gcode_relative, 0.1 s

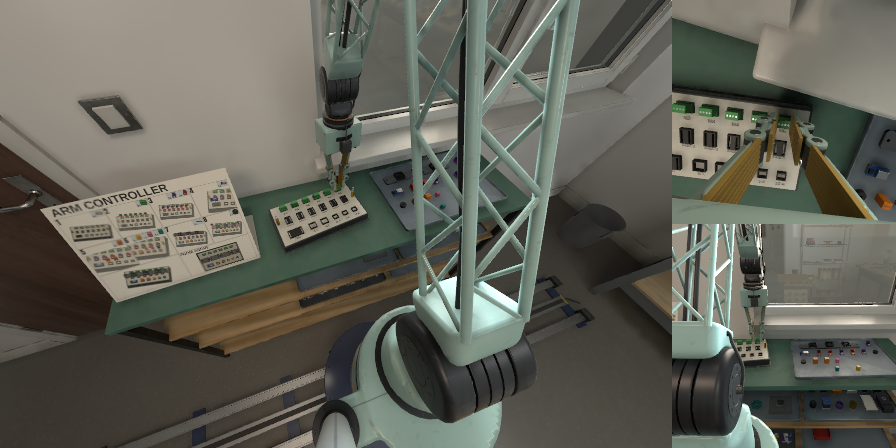R 631 -10 899, -1 1 -100, 15 -99 -1, 21. Base. Camera 49 187 1495, 55 -18 -82, -31 -95 0

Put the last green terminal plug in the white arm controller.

G91 G1 X0.2 Y0.1 Z-2.5 A0.0 B0.0 C0.0 S10.9
